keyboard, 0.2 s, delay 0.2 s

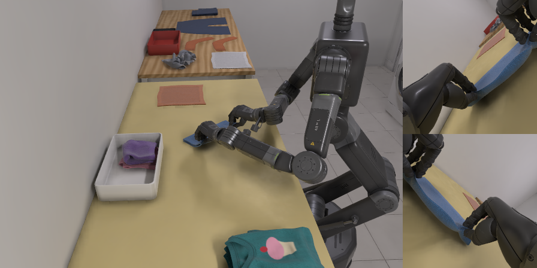R 119 773 1312, -38 83 42, -72 -54 43, 1, tips 11 34 124, 22 49 125, 6 51 128, -13 47 122, -28 49 109. L -8 773 1198, -38 83 42, 36 55 -76, 0, tips 17 -38 125, 21 -52 126, 6 -49 126, -12 -47 121, -28 -49 109. Base. Camera 823, -1 53 85, 100 3 0

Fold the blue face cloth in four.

R> x1
